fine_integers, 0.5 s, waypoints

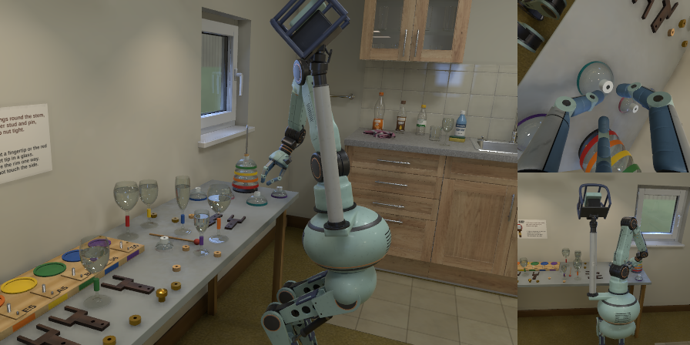R 267 -146 99, 34 45 -83, 91 8 41, 37, tips 0 -8 147, 25 14 147, -37 21 146. Base. Camera -361 1622 611, 34 -91 -24, -93 -36 4
26683,-14618,9920,-19032,-22929,-9089,3705,0,-826,14651,2480,1411,14654,-3703,2142,14637,0,0,0

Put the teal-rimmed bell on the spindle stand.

29029,-11197,5582,-19035,-22921,-9087,3710,0,-815,14650,2502,1417,14699,-3720,2139,14629,-3,15,0
